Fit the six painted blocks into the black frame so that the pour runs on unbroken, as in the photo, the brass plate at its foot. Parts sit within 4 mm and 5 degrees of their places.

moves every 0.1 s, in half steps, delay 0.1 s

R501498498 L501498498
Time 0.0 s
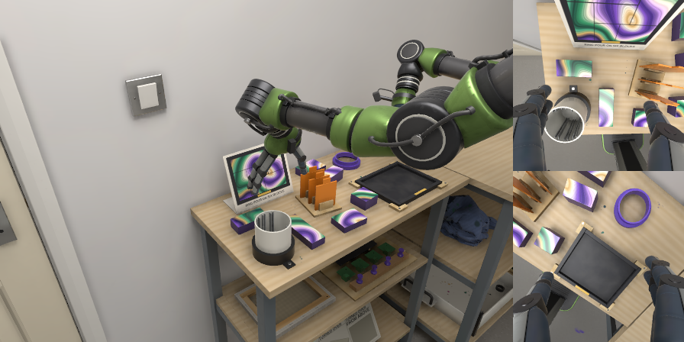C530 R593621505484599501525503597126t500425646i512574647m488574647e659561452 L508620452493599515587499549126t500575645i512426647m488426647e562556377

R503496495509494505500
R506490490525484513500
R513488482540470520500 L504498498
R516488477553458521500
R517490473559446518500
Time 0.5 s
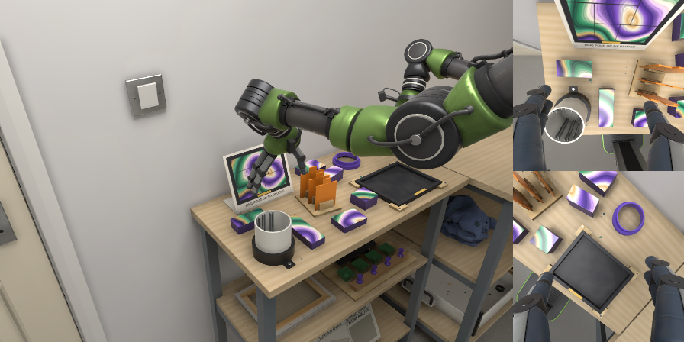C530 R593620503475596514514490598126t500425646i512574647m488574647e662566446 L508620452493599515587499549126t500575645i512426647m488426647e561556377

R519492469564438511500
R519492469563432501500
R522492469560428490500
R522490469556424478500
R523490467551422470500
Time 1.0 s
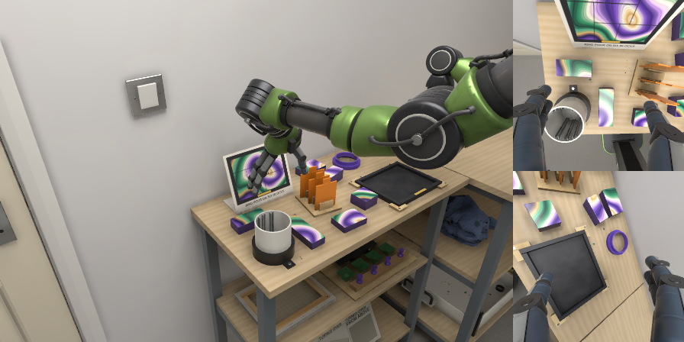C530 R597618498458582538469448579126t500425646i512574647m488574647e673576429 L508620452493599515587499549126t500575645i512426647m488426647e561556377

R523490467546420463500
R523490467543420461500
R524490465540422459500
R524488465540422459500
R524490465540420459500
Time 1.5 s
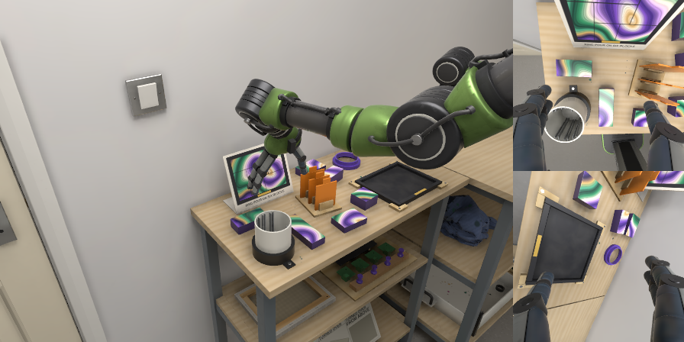C530 R602616491456581540421445525126t500425646i512574647m488574647e677579420 L508620452493599515587499549126t500575645i512426647m488426647e561556377

R524490465541420460500
R525492466544422463500
R525492466546422467500
R524494468551428475500
R522496469554434481500
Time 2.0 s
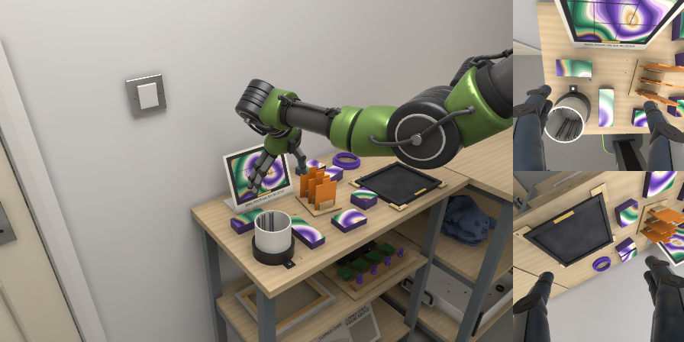C530 R606614484455580539413471459126t500425646i512574647m488574647e686581410 L508620452493599515587499549126t500575645i512426647m488426647e561556377

R521502470554446489500
R517506475550456495500
R513508482538470500500
R506504490522484502500
hold
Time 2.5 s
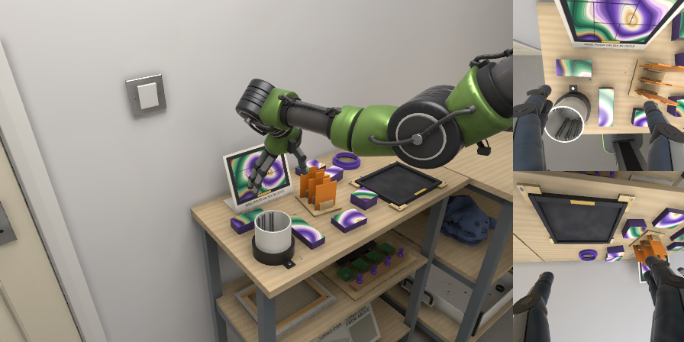C530 R610615479445568548433498426126t500425646i512574647m488574647e704581400 L508620452493599515587499549126t500575645i512426647m488426647e561556377

hold
hold
R503500499
hold
B501501500
B504506502
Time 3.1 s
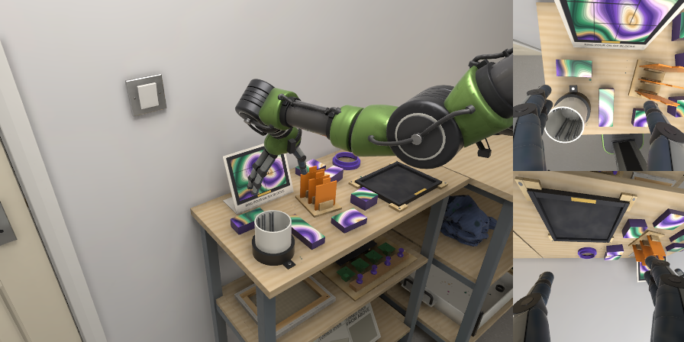C530 R610615479444567549434499425126t500425646i512574647m488574647e706581399 L508620452493599515587499549126t500575645i512426647m488426647e561556377

B509515506
L497500498 B516525511
B522535514
B527543517
B531549520
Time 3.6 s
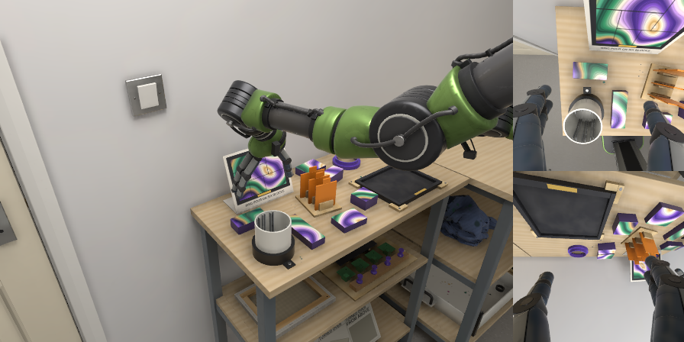C530 R596615476443567547436499423126t500425646i512574647m488574647e694581399 L496620446492599514586500552126t500575645i512426647m488426647e549555373

B534554522
B535557523
B535557523
B534555523
B532552521
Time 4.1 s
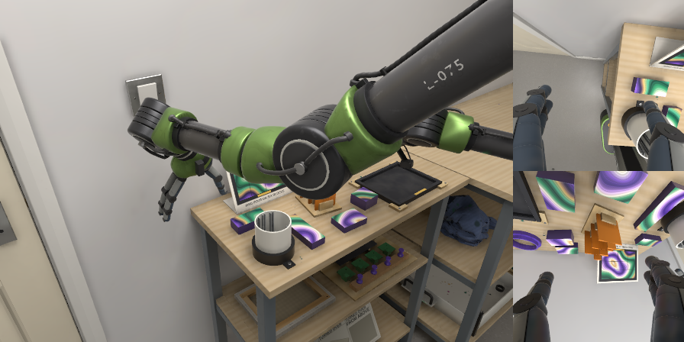C530 R553615465439567543442499419126t500425646i512574647m488574647e657581395 L455620427491599514581499558126t500575645i512426647m488426647e516556358

B529547519
B525540516
B520532513
B514523509
B508512505
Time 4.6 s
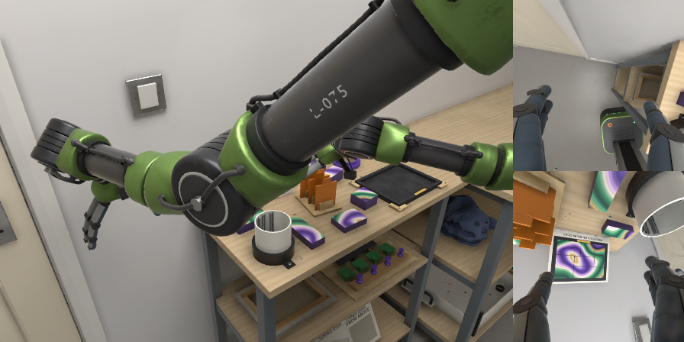C530 R518615452437567539447500415126t500425646i512574647m488574647e628581390 L423621408491599514577498563126t500575645i512426647m488426647e489556344

hold
hold
hold
hold
hold
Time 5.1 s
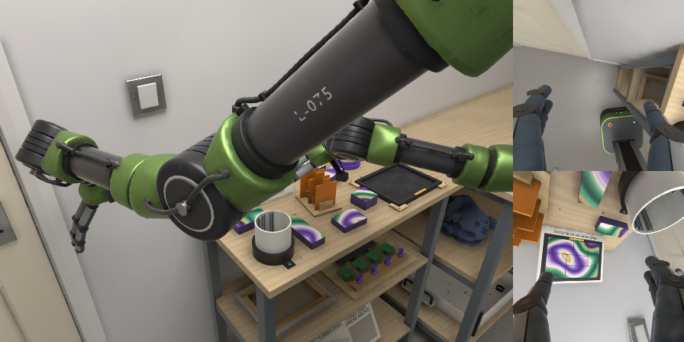C530 R515615451436567538448499415126t500425646i512574647m488574647e624581389 L421620406490599513577499564126t500575645i512426647m488426647e486556342

hold
hold
hold
hold
R504488500495496485500
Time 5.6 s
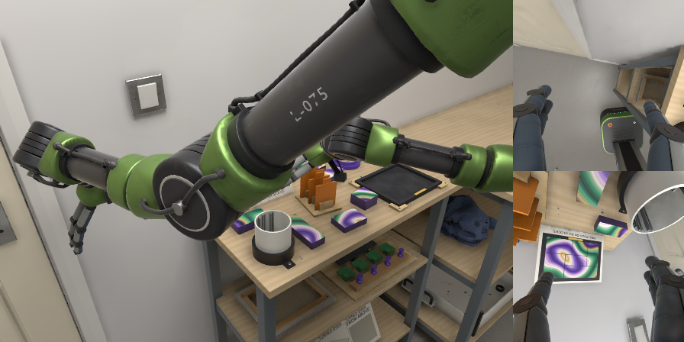C530 R514615451436567538448499415126t500425646i512574647m488574647e624581389 L419620405490599513577499564126t500575645i512426647m488426647e485556342

R503480499489492468500
R500480496483486447500
R501492494480478434500
R506506490481462427500
R511520486485448430500
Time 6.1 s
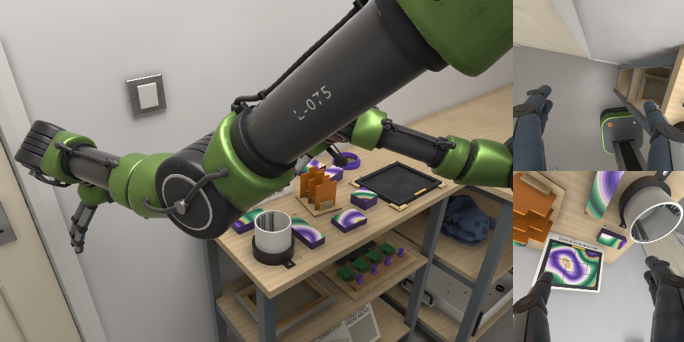C530 R515613450454584528455505411126t500425646i512574647m488574647e614582392 L420620406490599513577499564126t500575645i512426647m488426647e485555342

R519540481496432446500
R525556475506418464500
R528572473513410475500
R527580472517412475500
R520580475512424465500
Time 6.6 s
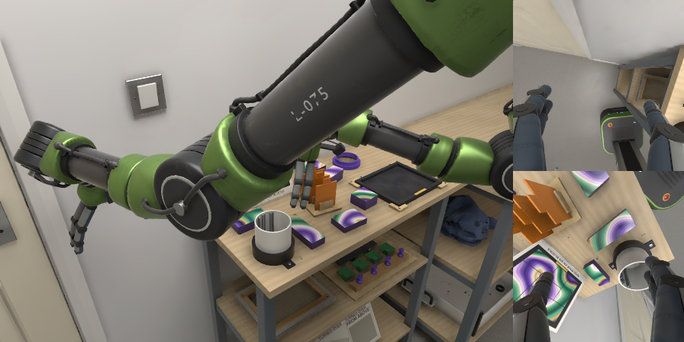C530 R519622446481598511508512401126t500425646i512574647m488574647e612582393 L420620406490599513577499564126t500575645i512426647m488426647e485556342

R513574480505438454500
R506568487498456450500
R502560492496470453500
R503540495496484469500
R505518496
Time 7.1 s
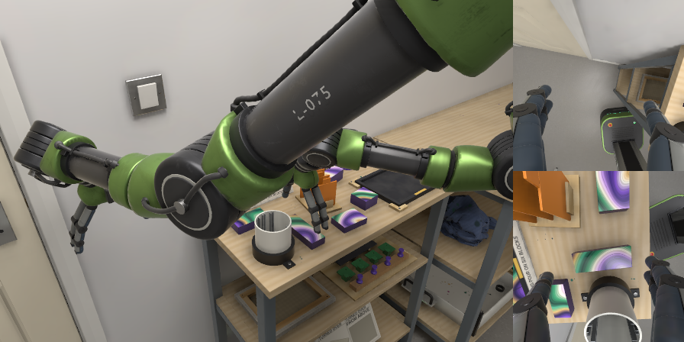C530 R522637442505599511551507414126t500425646i512574647m488574647e610582394 L420620406490599513577499564126t500575645i512426647m488426647e485555342

hold
R504498498500500500500
R503498499
hold
hold
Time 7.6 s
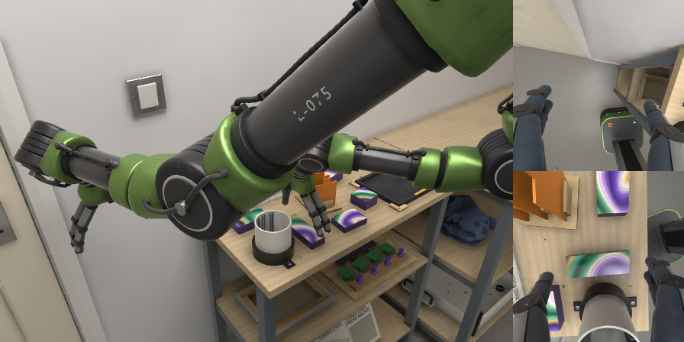C530 R523641441514599510556500417126t500425646i512574647m488574647e607582395 L420620405490599513577499564126t500575645i512426647m488426647e485556342

R504518500
R507534500
R509546501
R506542501
R503534499
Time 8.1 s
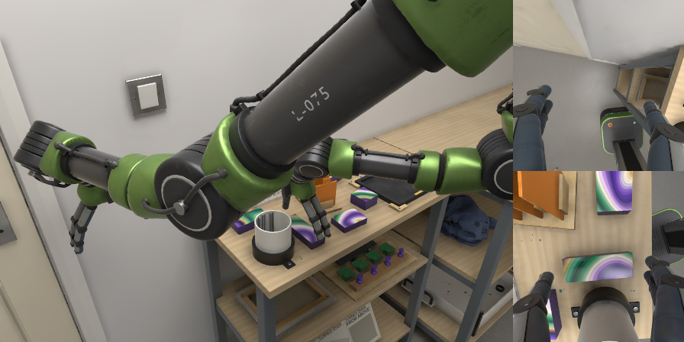C530 R523646442514599509556500417126t500425646i512574647m488574647e607582395 L420620406490599513577499564126t500575645i512426647m488426647e485556342

R501526498
hold
R503506499
hold
Rt500504500i500496500m500496500
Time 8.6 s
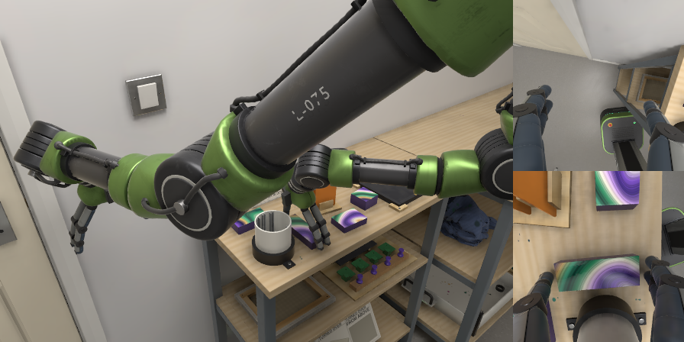C530 R523651442514599510556500417126t500425646i512574647m488574647e607582395 L420620406490599513577499564126t500575645i512426647m488426647e485556342

Rt500512500i500488500m500488500
Rt500510500i500491500m500491500
Rt500508503i500494502m500494502
Rt500522505i500485504m500485504
Rt500537503i500472504m500472504
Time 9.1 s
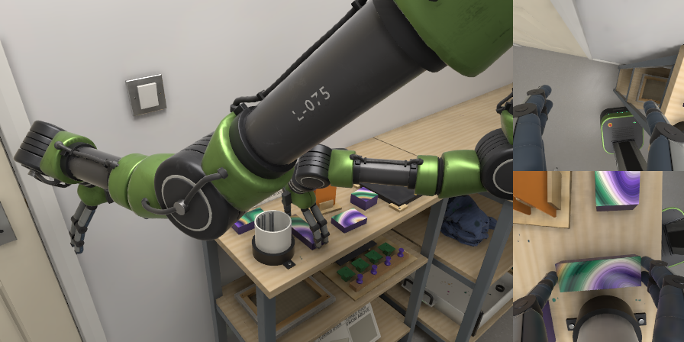C530 R524651442514599510556500417116t500433646i512566647m488566647e607582395 L420620406490599513577499564126t500575645i512426647m488426647e485556342

Rt500539501i500469503m500469503
Rt500538500i500468502m500468502
hold
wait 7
R506466499504504505500
R511436497506510513500
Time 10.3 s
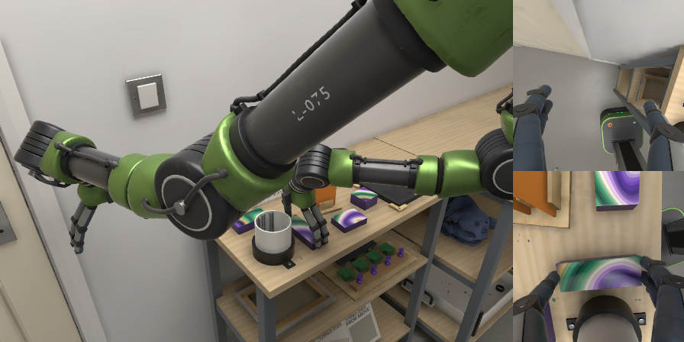C530 R524651442514599509556500417112t500436646i512565648m488565648e607582395 L420620406490599513577499564126t500575645i512426647m488426647e485556342

R523424493513524529500
R534432490517538545500
R545444492519552556500
R549450497520560564500
R552456504516566566500
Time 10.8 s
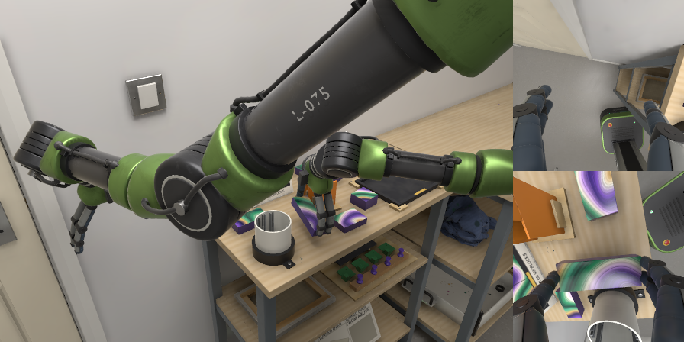C530 R529637441490598519531522407112t500436646i512565648m488565648e621581390 L420620405490599513577499564126t500575645i512426647m488426647e485556342

R555462510510568567500
R555466517503568568500
R558470524499570567500
R558474531492570566500
R558478536486570564500
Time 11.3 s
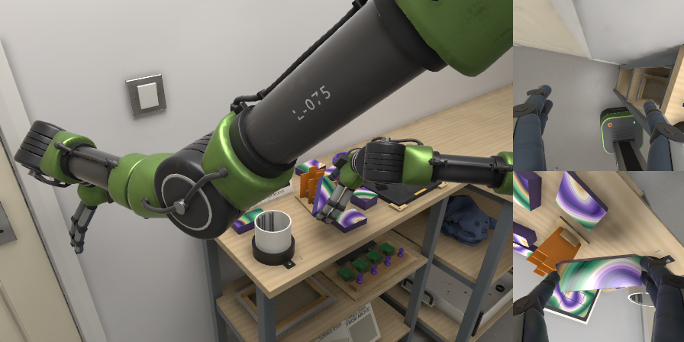C530 R540629444459583538468526409112t500436646i512565648m488565648e639577386 L420620406490599513577499564126t500575645i512426647m488426647e485555342

R556484542480570563500
R554486545474570561500
R552492549470572557500
R550494552465572553500
R547498553461572549500
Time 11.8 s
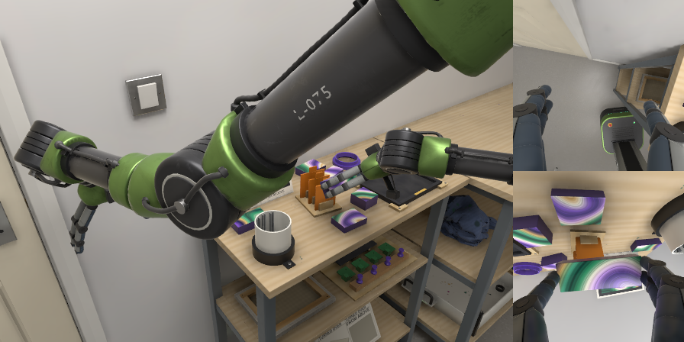C530 R550626453447569549425490434112t500436646i512565648m488565648e644574378 L420620406490599513577499564126t500575645i512426647m488426647e485555342

R544500551457572547500
R541500548457574547500
R537502546458574545500
R537504544460574546500
R535504543463574545500
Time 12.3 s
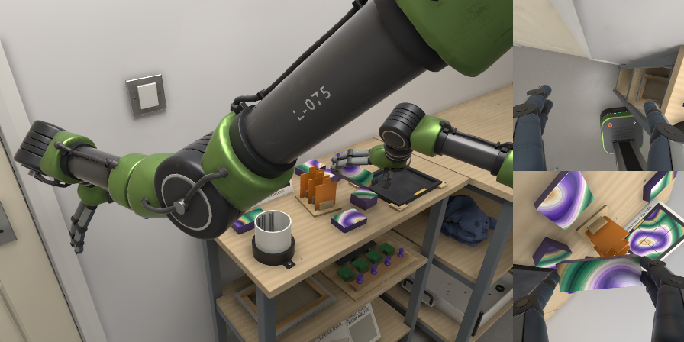C530 R560626465453567557417445497112t500436646i512565648m488565648e634576372 L420620406490599513577499564126t500575645i512426647m488426647e485555342

R537506544465576546500
R537506546466576547500
R538506549466578547500
R540506550466578545500
R540508553465578542500
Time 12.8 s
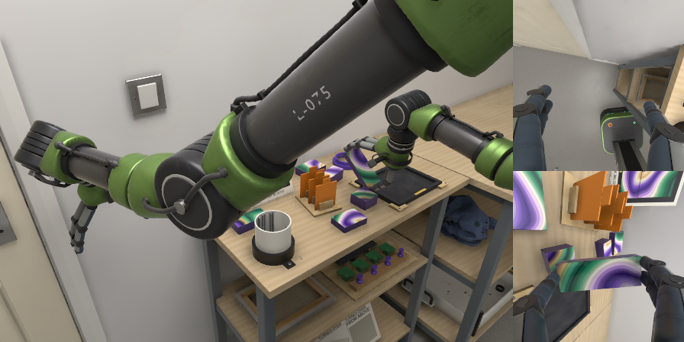C530 R567627475463568563450428548112t500436646i512565648m488565648e623579373 L420620406490599513577499564126t500575645i512426647m488426647e485555342

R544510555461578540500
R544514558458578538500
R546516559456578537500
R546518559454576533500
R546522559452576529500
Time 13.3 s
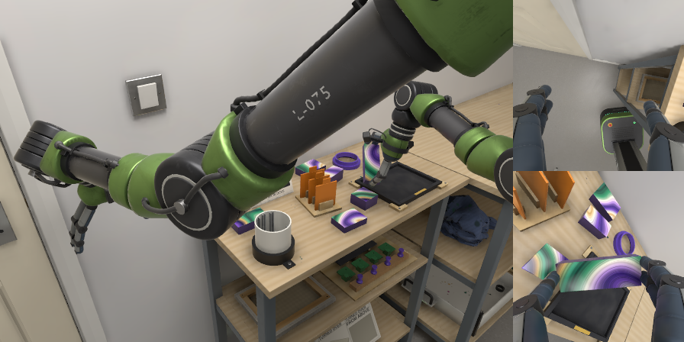C530 R577631488480579558517445582112t500436646i512565648m488565648e613581385 L420620406490599513577499564126t500575645i512426647m488426647e485556342

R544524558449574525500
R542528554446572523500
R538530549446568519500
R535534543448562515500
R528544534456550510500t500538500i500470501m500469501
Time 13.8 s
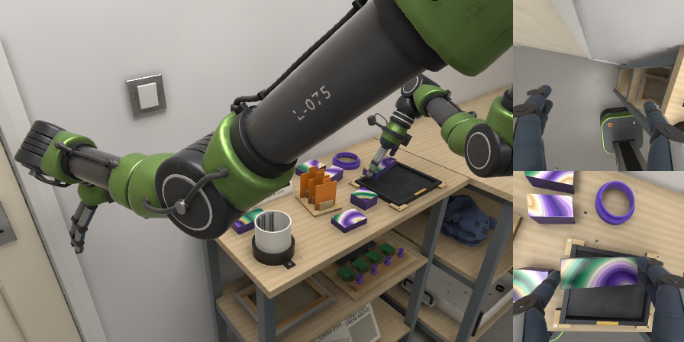C530 R586637500489594531568484572077t500455649i512549650m488550650e610581406 L420620406490599513577499564126t500575645i512426647m488426647e485556342

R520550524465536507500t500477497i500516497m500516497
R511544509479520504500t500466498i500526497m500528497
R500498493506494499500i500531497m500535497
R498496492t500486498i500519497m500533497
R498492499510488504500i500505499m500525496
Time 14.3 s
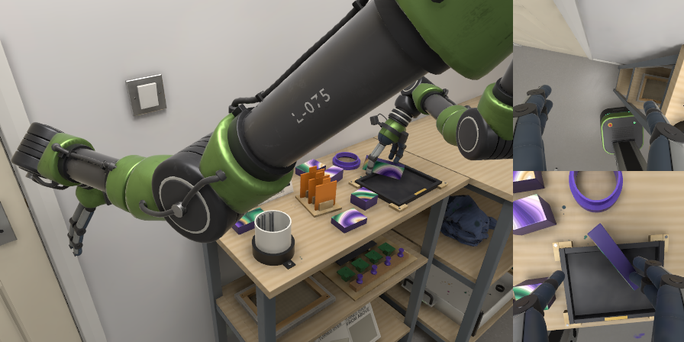C530 R589640502493598519580494560103t500440646i512560647m488559646e610578418 L419621405490599513577499564126t500575645i512426647m488426647e485555342

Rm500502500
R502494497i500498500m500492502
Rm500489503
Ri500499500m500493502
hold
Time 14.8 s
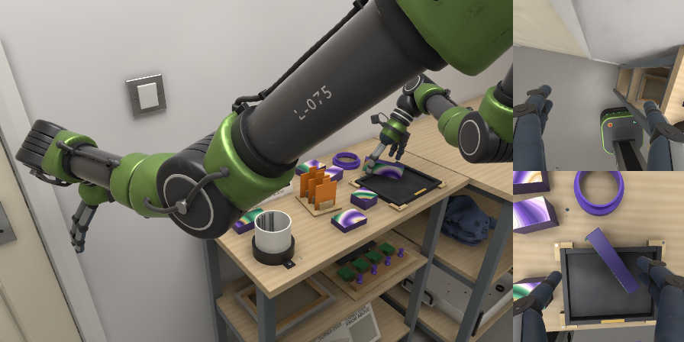C530 R589640503490597521578494562108t500437646i512562646m488564646e610579416 L420620406490599513577499564126t500575645i512426647m488426647e485556342

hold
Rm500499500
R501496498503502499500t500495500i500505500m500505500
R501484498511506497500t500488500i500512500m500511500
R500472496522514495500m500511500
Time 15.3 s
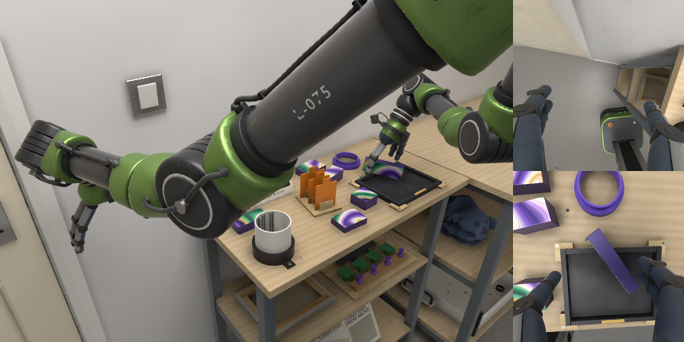C530 R589640503491597521578494562109t500436646i512563646m488563647e610579416 L420620406490599513577499564126t500575645i512426647m488426647e485556342

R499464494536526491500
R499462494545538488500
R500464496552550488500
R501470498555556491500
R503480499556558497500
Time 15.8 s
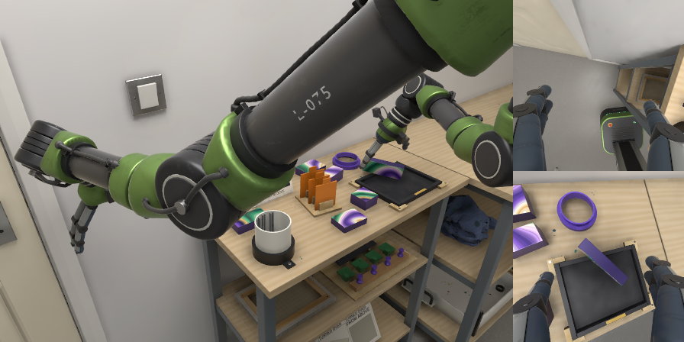C530 R589632504507587549589472536126t500425646i512574646m488574647e610582399 L420620406490599513577499564126t500575645i512426647m488426647e485556342

R502488501557556502500
R503498502557550507500
R502506504556544511500
R503512502556536516500
R503516502554530519500
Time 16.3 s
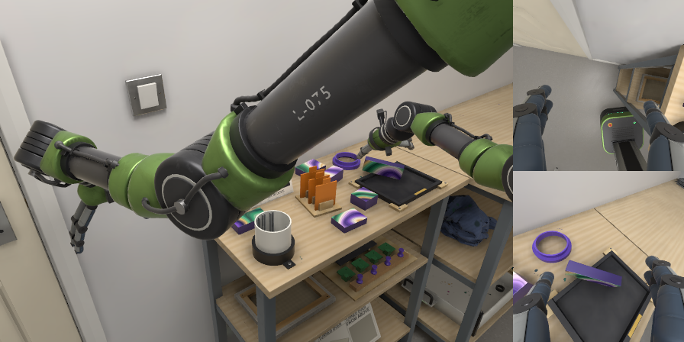C530 R590630505528565570595469490126t500425646i512574646m488574647e614581381 L420620406490599513577499564126t500575645i512426647m488426647e485556342

R503520502552522523500
R503520502549516523500
R502516501538510519500
R503510499527506514500
R507506500518504509500
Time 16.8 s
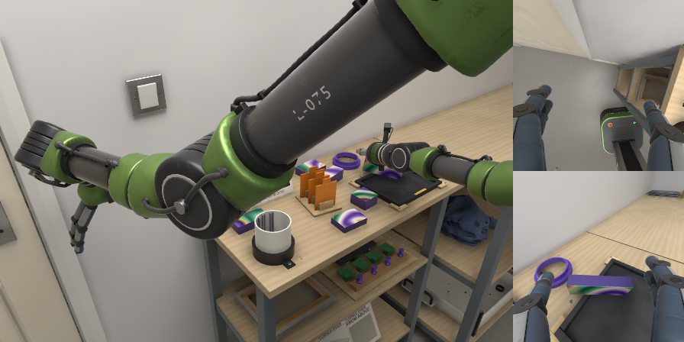C530 R590634506534540585594494466126t500425646i512574646m488574647e617580377 L420620406490599513577499564126t500575645i512426647m488426647e485555342

R504506500514502508500
R502506501514500508500
R500506500515498509500
R503508499516498512500
R504508500518498513500
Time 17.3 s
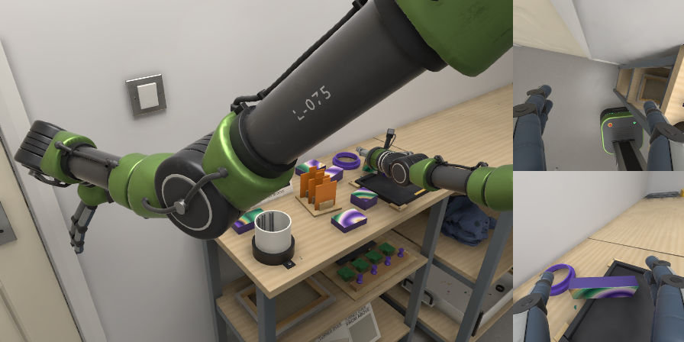C530 R590635507532532589593504465126t500425646i512574646m488574647e617580378 L420620406490599513577499564126t500575645i512426647m488426647e485555342

R504506500516498512500
R504504500511498509500
hold
R502500501503500502500
hold
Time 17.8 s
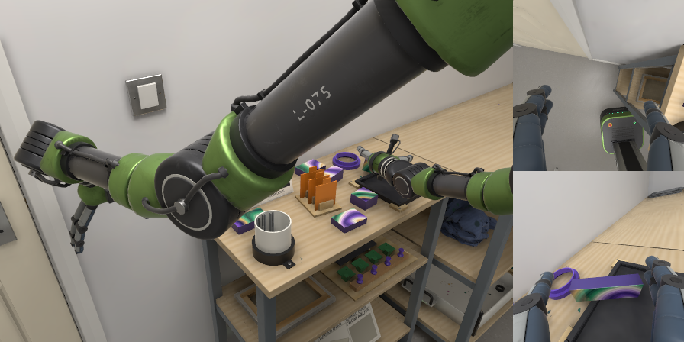C530 R591636507529527592593514466126t500425646i512574646m488574647e616581379 L420620406490599513577499564126t500575645i512426647m488426647e485555342

hold
hold
R503502499
R503522499
R504542498503502499500
R504552498
